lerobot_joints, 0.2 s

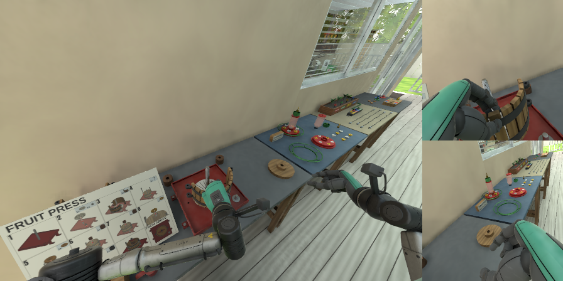R joints -21 11 37 132 40 -61 46, 397 -394 269, 59 48 -65, 64 -77 1, 19, tips 15 23 124, 15 71 126, 7 44 74, -10 40 66, -21 39 60. L joints 34 14 -79 112 -30 -97 105, 405 -68 212, 51 -21 -83, -81 -43 -39, 6, tips 15 -37 124, 23 -59 125, 6 -57 125, -10 -43 56, -22 -42 51. Torso joints 400. Base. Camera 93 -6 676, 81 -5 -58, -6 -100 0
{"right_j1.pos": -20.9, "right_j2.pos": 10.7, "right_j3.pos": 37.4, "right_j4.pos": 131.9, "right_j5.pos": 40.1, "right_j6.pos": -60.8, "right_j7.pos": 46.1, "right_grip.pos": 20, "right_thumb_x.pos": 15.4, "right_thumb_y.pos": 23.0, "right_thumb_z.pos": 124.2, "right_index_x.pos": 15.2, "right_index_y.pos": 70.6, "right_index_z.pos": 125.7, "right_middle_x.pos": 6.6, "right_middle_y.pos": 43.7, "right_middle_z.pos": 73.7, "right_ring_x.pos": -10.2, "right_ring_y.pos": 39.9, "right_ring_z.pos": 66.1, "right_little_x.pos": -21.3, "right_little_y.pos": 39.1, "right_little_z.pos": 59.6, "left_j1.pos": 33.6, "left_j2.pos": 14.4, "left_j3.pos": -79.4, "left_j4.pos": 111.8, "left_j5.pos": -29.5, "left_j6.pos": -96.6, "left_j7.pos": 105.4, "left_grip.pos": 6, "left_thumb_x.pos": 15.1, "left_thumb_y.pos": -36.9, "left_thumb_z.pos": 123.9, "left_index_x.pos": 23.4, "left_index_y.pos": -58.8, "left_index_z.pos": 125.3, "left_middle_x.pos": 6.4, "left_middle_y.pos": -57.2, "left_middle_z.pos": 125.2, "left_ring_x.pos": -10.1, "left_ring_y.pos": -42.9, "left_ring_z.pos": 55.8, "left_little_x.pos": -22.1, "left_little_y.pos": -42.2, "left_little_z.pos": 50.7, "t1.pos": 399.9, "forward.pos": 0.0, "left.pos": 0.0, "turn_left.pos": 0.0}

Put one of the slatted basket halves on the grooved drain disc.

{"right_j1.pos": -21.0, "right_j2.pos": 10.6, "right_j3.pos": 37.5, "right_j4.pos": 131.9, "right_j5.pos": 40.2, "right_j6.pos": -60.7, "right_j7.pos": 46.0, "right_grip.pos": 20, "right_thumb_x.pos": 15.5, "right_thumb_y.pos": 23.1, "right_thumb_z.pos": 124.2, "right_index_x.pos": 15.2, "right_index_y.pos": 70.7, "right_index_z.pos": 125.7, "right_middle_x.pos": 6.5, "right_middle_y.pos": 44.2, "right_middle_z.pos": 73.3, "right_ring_x.pos": -10.3, "right_ring_y.pos": 39.8, "right_ring_z.pos": 66.1, "right_little_x.pos": -21.1, "right_little_y.pos": 38.7, "right_little_z.pos": 59.5, "left_j1.pos": 32.8, "left_j2.pos": 15.0, "left_j3.pos": -80.4, "left_j4.pos": 109.6, "left_j5.pos": -30.7, "left_j6.pos": -94.3, "left_j7.pos": 107.6, "left_grip.pos": 0, "left_thumb_x.pos": 15.3, "left_thumb_y.pos": -56.2, "left_thumb_z.pos": 116.8, "left_index_x.pos": 21.6, "left_index_y.pos": -47.4, "left_index_z.pos": 121.4, "left_middle_x.pos": 5.6, "left_middle_y.pos": -46.4, "left_middle_z.pos": 119.3, "left_ring_x.pos": -10.2, "left_ring_y.pos": -43.2, "left_ring_z.pos": 55.7, "left_little_x.pos": -21.7, "left_little_y.pos": -42.2, "left_little_z.pos": 50.6, "t1.pos": 400.0, "forward.pos": 0.1, "left.pos": 0.0, "turn_left.pos": 0.0}
